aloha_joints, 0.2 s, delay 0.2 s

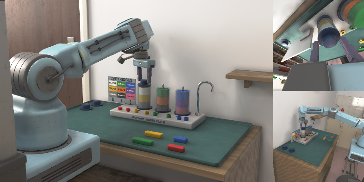R joints 11 77 69 46 146 -102 -97, 754 97 164, 0 0 -100, -35 -94 0, 52. Torso joints 537. Base. Camera -558 -664 445, 84 50 -22, 51 -86 0
[0.190, 1.335, 1.197, 0.795, 2.552, -1.784, -1.686, 0.72, 0.537, 0.000, 0.000, 0.000]

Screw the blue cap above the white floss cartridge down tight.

[0.276, 1.369, 1.360, 0.961, 2.431, -1.833, -2.327, 0.72, 0.537, 0.000, 0.000, 0.000]
